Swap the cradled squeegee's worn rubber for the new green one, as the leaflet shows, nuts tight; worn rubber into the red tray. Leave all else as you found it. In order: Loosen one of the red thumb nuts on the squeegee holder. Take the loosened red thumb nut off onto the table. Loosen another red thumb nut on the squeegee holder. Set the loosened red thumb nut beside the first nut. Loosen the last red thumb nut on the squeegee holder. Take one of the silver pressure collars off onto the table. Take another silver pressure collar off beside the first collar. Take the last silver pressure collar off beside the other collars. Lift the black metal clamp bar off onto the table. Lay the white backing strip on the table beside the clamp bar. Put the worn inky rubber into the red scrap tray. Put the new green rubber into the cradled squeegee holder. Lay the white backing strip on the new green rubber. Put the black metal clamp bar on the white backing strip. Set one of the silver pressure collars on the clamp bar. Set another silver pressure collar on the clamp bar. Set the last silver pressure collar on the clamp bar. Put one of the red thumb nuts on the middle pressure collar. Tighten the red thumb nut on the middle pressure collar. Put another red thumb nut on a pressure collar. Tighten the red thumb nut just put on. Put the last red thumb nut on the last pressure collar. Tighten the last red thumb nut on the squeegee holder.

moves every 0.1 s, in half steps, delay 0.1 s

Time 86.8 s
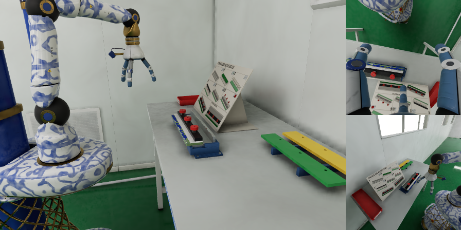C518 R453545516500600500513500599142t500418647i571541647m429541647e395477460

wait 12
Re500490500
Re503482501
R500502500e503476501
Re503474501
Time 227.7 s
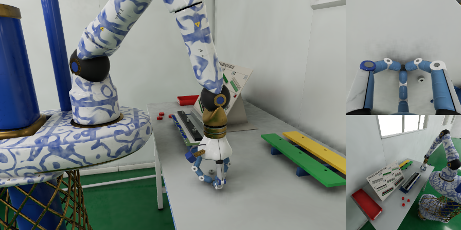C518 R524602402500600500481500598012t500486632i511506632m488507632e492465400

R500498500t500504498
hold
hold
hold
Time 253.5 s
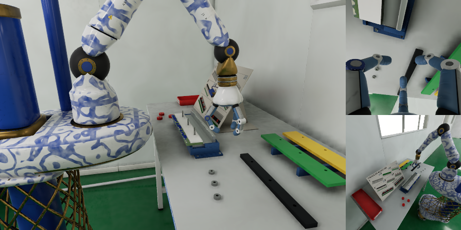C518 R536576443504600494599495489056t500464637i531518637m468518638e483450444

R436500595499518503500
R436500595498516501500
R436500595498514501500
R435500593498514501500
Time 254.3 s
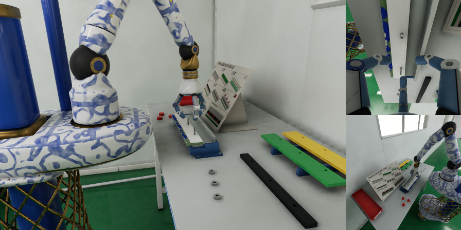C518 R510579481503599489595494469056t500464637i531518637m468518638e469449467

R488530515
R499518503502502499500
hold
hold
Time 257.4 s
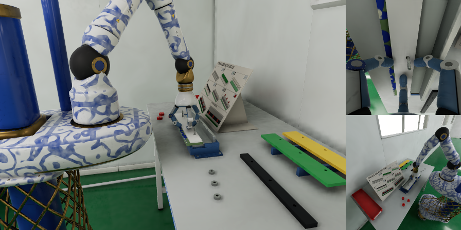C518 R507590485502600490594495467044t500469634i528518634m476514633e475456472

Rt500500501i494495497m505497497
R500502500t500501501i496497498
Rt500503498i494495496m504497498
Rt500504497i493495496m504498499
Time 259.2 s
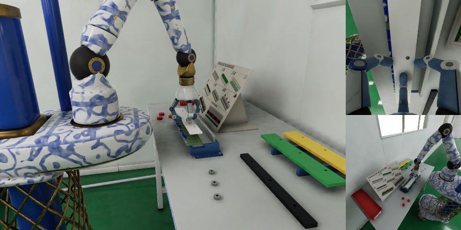C518 R508581485500600501594501467038t500468634i526518633m485509629e472449461

R500484500
Ri495492497
hold
hold
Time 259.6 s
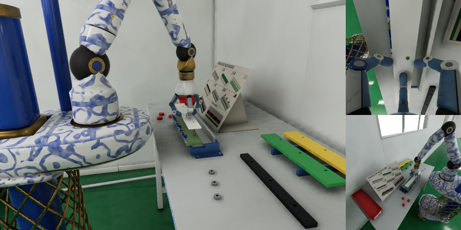C518 R508578485499600500594501466038t500468634i526518633m485509629e471448460

R502492493
R507484483
R519486457
R529494431
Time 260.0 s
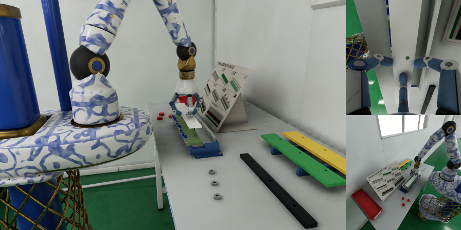C518 R509576483499600501594501467038t500468634i526517633m485509629e471446457

R537498411500498500500
R540498401
R540498397i496492496
R540500397
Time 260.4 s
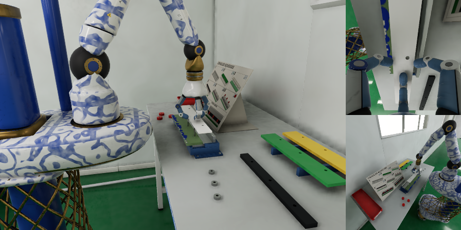C518 R516576464499600501595501468038t500468634i526517633m485509629e475446447

R541500399
R541500399
R541498399
R540500397
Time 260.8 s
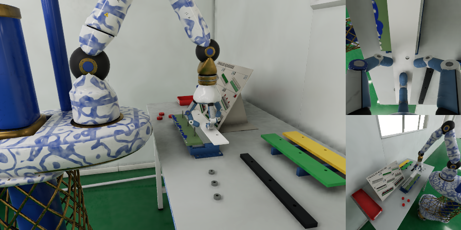C518 R525576442499600501595501468038t500468634i526517633m485509629e480447437

R540500397500498500500
R541500399
R541498399
R539500399497500499500
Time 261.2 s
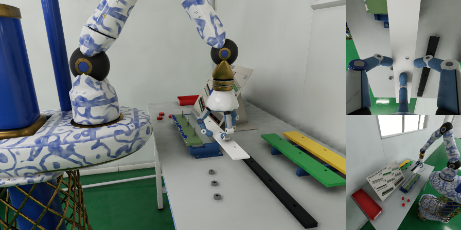C518 R534576421499600502595502469038t500468635i526517633m485509629e485451427

R539508399
R538520404
R533546419i496492497
R524570436
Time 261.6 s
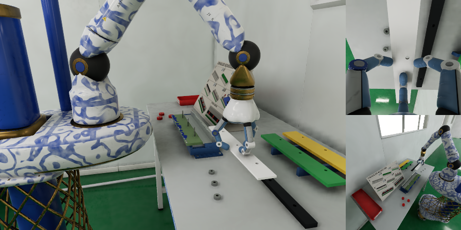C518 R542579400499600501595501469038t500468634i526517633m485509629e493458417

R515584463
R507584485
R502564499
R499540503
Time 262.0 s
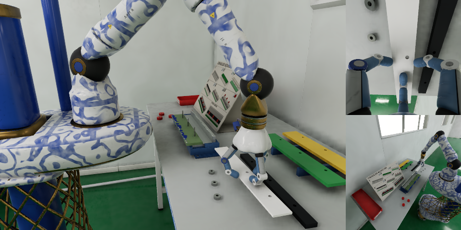C518 R545596393499600501595501469039t500467635i527516633m485509629e501470411

R499518503
hold
hold
hold
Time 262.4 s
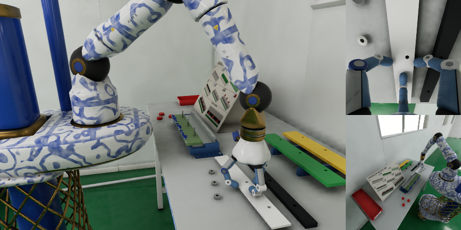C518 R545600393500600500595500469039t500467635i527516633m485509629e502471411

R500500500
R499502498500502500500
R499504498501504502500
R500506500503506501500
R500508500
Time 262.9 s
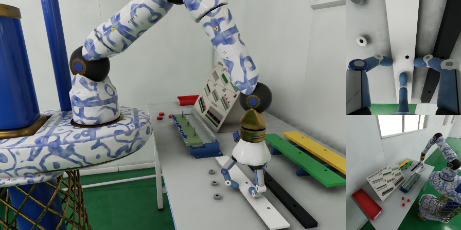C518 R545601393499600501594501466039t500467635i527516633m485509629e503472411

R499510498500502500500
R500510500
R500510500
R500498500
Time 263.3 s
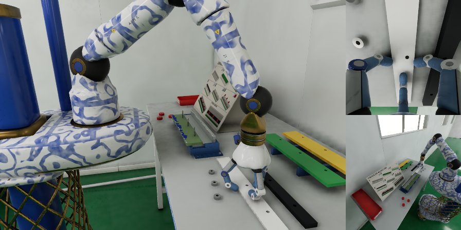C518 R545602393499600501594501465039t500467634i527516633m485509629e504473410

R500498500
hold
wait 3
R498500501i496495498
Rt500502499i499498499
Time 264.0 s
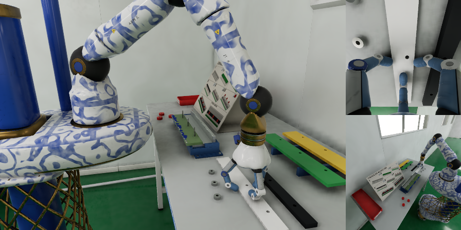C518 R545602393499600501594501465039t500467634i527516633m485509629e503473410

Rt500499501i501500500
Rt500498502i501500501m499501500
R500498500i502501502m498501500
R500496500t500496503i503501503m497502500
R500494500t500494506i504502506m494503501
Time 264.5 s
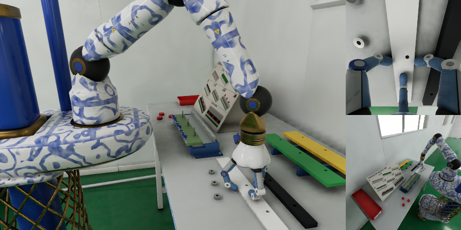C518 R545602393499600501594501465043t500466636i529517635m483510629e503473410

R500492500t500493505i502501503m489506506
R500486500t500496502m489506507
R500474500t500498499m491505506
R500446500500496500500t500503498
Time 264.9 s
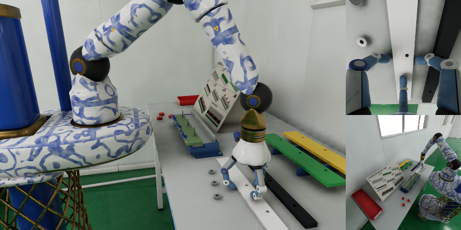C518 R545599393499600501594501465057t500460640i532518638m471516636e502471411

R499420503500494500500t500504497
R495406515500492500500t500503498
R488406532500490500500t500499501i502501502m497502503
R478424559500488500500t500493509i507504509m492504510
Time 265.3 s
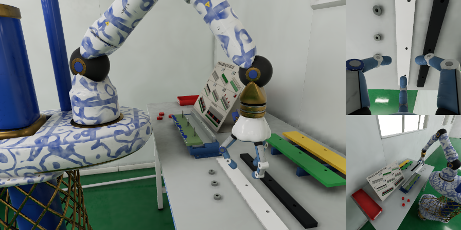C518 R544580396500600501596500471057t500464638i532518638m469518638e492458416

R470450583500488500500t500488509i511506509m488507509
R464474597501486497500t500487505i511507505m488507505
R462490602501484497500
R460498605501484497500t500495500
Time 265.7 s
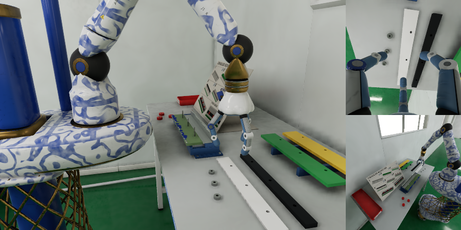C518 R536573415502600501598498481086t500449646i544526647m455526647e483450425

R460500605502484499500i502501500m499501500
R460500603502484499500
R460498603501484497500
R460498603501484497500
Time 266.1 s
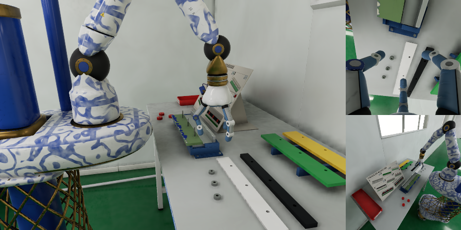C518 R528573437504600501600496493090t500447646i546527647m454527647e477446434

R462500602499484498500
R462500602499484498500
R460500605501484497500
R460500603501486497500
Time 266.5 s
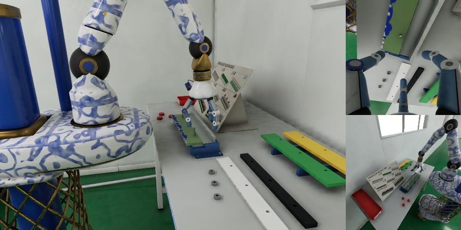C518 R520573459506600501600494504090t500447646i546527647m454527647e472444444

R460500603501486497500
R460500603501486497500
R461500601501488497500
R464508591501490497500
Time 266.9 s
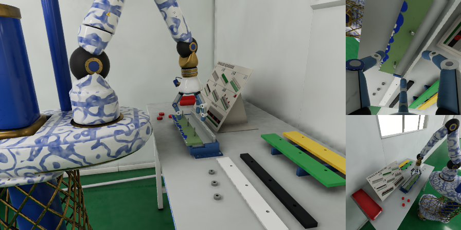C518 R511573480508600501599492514090t500447646i546527647m454527647e468444454

R470518578501492497500
R483524548
R492524520500498500500
R499516503
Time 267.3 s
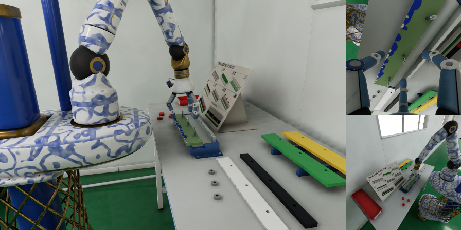C518 R507578492509600501598491517090t500447646i546527647m454527647e469447462

hold
hold
hold
R500508500
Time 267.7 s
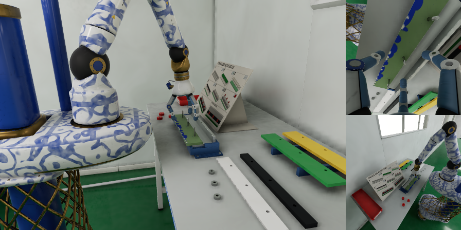C518 R507579492509600501598491518090t500447646i546527647m454527647e469448462

R500518500
R500532500
R499540498
R499538498
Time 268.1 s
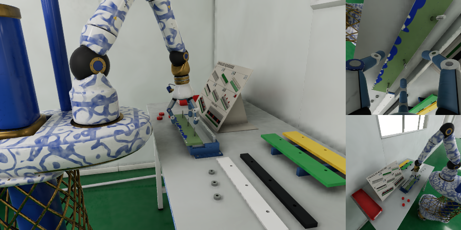C518 R507585491509600501598491518090t500447646i546527647m454527647e473451466

R500530500
R500520500
R500514500
hold
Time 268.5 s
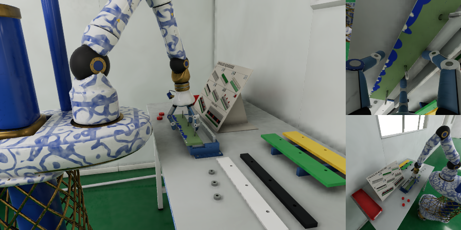C518 R507590492509600501598491518090t500447646i546527646m454527647e475454469

Rt500503500i498498500m502498500
R500504500501500502500t500509500i493495500m507495500
Rt500512496i489494496m510494496
Rt500505500m511494496
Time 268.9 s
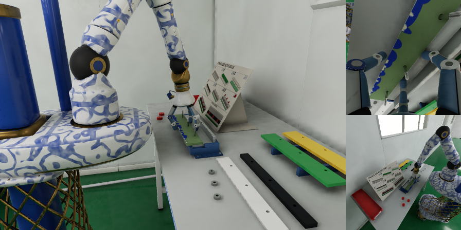C518 R507590491509600502598491517080t500454646i541524646m457525646e476454468

Rt500499501i496497499m504497501
Rt500504500i497496500m504496500
Rt500511498i491493499m511492499
Rt500517496i483489496m518488495
Rt500520495i479486493m521485493
